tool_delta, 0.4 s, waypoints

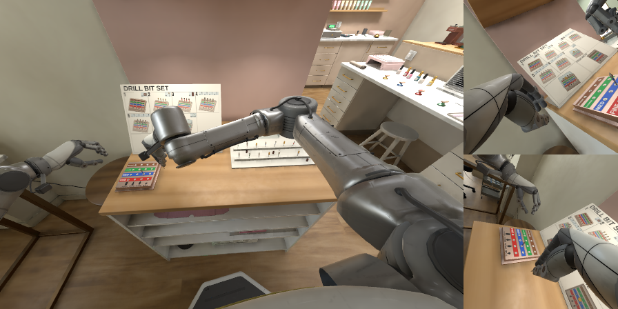R -253 413 374, -5 100 4, -80 -6 60, 0, tips 17 40 135, 18 56 136, 7 47 74, -11 45 65. L -517 442 423, 21 82 53, -30 57 -76, 15, tips 16 -35 134, 24 -66 136, 6 -66 135, -11 -67 131. Base. Head -14 45. Camera 518, 0 71 70, 100 0 0

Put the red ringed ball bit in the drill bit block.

R555546527499500509500t502507498i500500499m500500500r500500500 L500500500500500500499t500501501i500500500m500500501r500499500 B500500500 E501500
